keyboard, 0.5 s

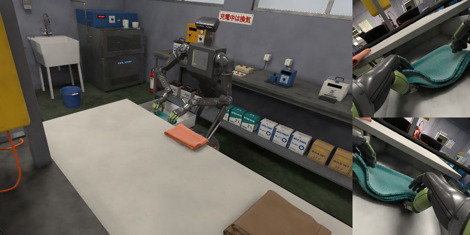R -79 847 1630, -6 91 -41, -65 -35 -67, 39, tips 15 20 124, 21 74 125, 4 74 125, -13 75 122, -28 76 109. L 30 846 1510, -41 91 -9, 65 36 67, 39, tips 15 -20 124, 21 -74 125, 4 -74 125, -13 -75 121, -28 -77 109. Base. Camera 1549, 4 47 88, 100 -8 0

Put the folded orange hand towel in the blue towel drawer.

R> r3 w1 z16 thumb 0 -7 0 index 0 6 0 middle 0 6 0 ring 0 7 0 little 0 7 0 L> r3 z16 thumb 0 6 0 index 0 -6 0 middle 0 -7 0 ring 0 -6 0 little 0 -6 0
